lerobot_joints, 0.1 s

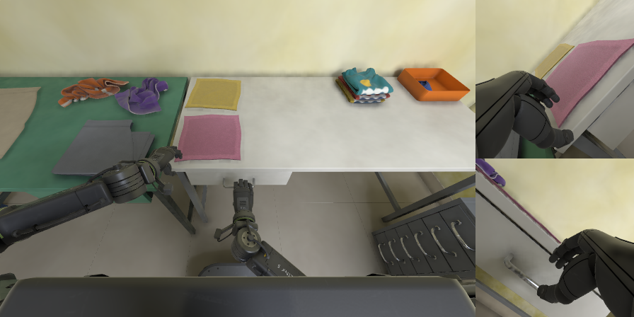R joints -11 11 -50 110 -71 -52 74, 398 -1 747, 64 2 -77, 77 2 64, 35, tips 13 16 105, 18 63 105, 3 63 105, -11 64 102, -23 66 92. L joints 27 69 -55 136 9 -55 67, 448 203 846, 30 -7 -95, -93 20 -31, 43, tips 12 -11 104, 18 -67 105, 3 -67 105, -11 -67 102, -23 -69 92. Torso joints 671. Base. Head 0 54. Camera 124 1 1331, 58 0 -81, 0 -100 0
{"right_j1.pos": -11.4, "right_j2.pos": 11.5, "right_j3.pos": -50.4, "right_j4.pos": 110.4, "right_j5.pos": -71.2, "right_j6.pos": -52.0, "right_j7.pos": 73.7, "right_grip.pos": 43, "right_thumb_x.pos": 12.6, "right_thumb_y.pos": 15.6, "right_thumb_z.pos": 104.7, "right_index_x.pos": 17.9, "right_index_y.pos": 63.1, "right_index_z.pos": 105.1, "right_middle_x.pos": 3.3, "right_middle_y.pos": 63.0, "right_middle_z.pos": 105.5, "right_ring_x.pos": -10.5, "right_ring_y.pos": 63.9, "right_ring_z.pos": 102.0, "right_little_x.pos": -23.1, "right_little_y.pos": 65.9, "right_little_z.pos": 91.9, "left_j1.pos": 26.9, "left_j2.pos": 68.6, "left_j3.pos": -55.2, "left_j4.pos": 135.7, "left_j5.pos": 8.9, "left_j6.pos": -55.2, "left_j7.pos": 66.9, "left_grip.pos": 54, "left_thumb_x.pos": 12.5, "left_thumb_y.pos": -11.4, "left_thumb_z.pos": 104.2, "left_index_x.pos": 17.7, "left_index_y.pos": -67.4, "left_index_z.pos": 105.5, "left_middle_x.pos": 3.4, "left_middle_y.pos": -67.5, "left_middle_z.pos": 105.2, "left_ring_x.pos": -10.9, "left_ring_y.pos": -67.4, "left_ring_z.pos": 101.8, "left_little_x.pos": -23.0, "left_little_y.pos": -69.3, "left_little_z.pos": 91.7, "t1.pos": 671.3, "forward.pos": 0.0, "left.pos": 0.0, "turn_left.pos": 0.0, "pan.pos": -0.1, "tilt.pos": 54.3}

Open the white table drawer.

{"right_j1.pos": -11.1, "right_j2.pos": 11.4, "right_j3.pos": -50.2, "right_j4.pos": 109.7, "right_j5.pos": -71.3, "right_j6.pos": -51.8, "right_j7.pos": 74.2, "right_grip.pos": 43, "right_thumb_x.pos": 12.7, "right_thumb_y.pos": 15.4, "right_thumb_z.pos": 104.7, "right_index_x.pos": 17.9, "right_index_y.pos": 62.4, "right_index_z.pos": 105.1, "right_middle_x.pos": 3.3, "right_middle_y.pos": 62.5, "right_middle_z.pos": 105.0, "right_ring_x.pos": -10.6, "right_ring_y.pos": 64.2, "right_ring_z.pos": 102.0, "right_little_x.pos": -23.0, "right_little_y.pos": 65.8, "right_little_z.pos": 91.9, "left_j1.pos": 26.9, "left_j2.pos": 68.6, "left_j3.pos": -55.2, "left_j4.pos": 135.6, "left_j5.pos": 8.9, "left_j6.pos": -55.1, "left_j7.pos": 66.9, "left_grip.pos": 54, "left_thumb_x.pos": 12.6, "left_thumb_y.pos": -11.7, "left_thumb_z.pos": 104.2, "left_index_x.pos": 17.7, "left_index_y.pos": -66.7, "left_index_z.pos": 105.5, "left_middle_x.pos": 3.4, "left_middle_y.pos": -67.0, "left_middle_z.pos": 105.1, "left_ring_x.pos": -10.9, "left_ring_y.pos": -67.1, "left_ring_z.pos": 101.8, "left_little_x.pos": -22.9, "left_little_y.pos": -69.0, "left_little_z.pos": 91.7, "t1.pos": 671.3, "forward.pos": 0.1, "left.pos": 0.1, "turn_left.pos": 0.0, "pan.pos": -0.1, "tilt.pos": 54.3}
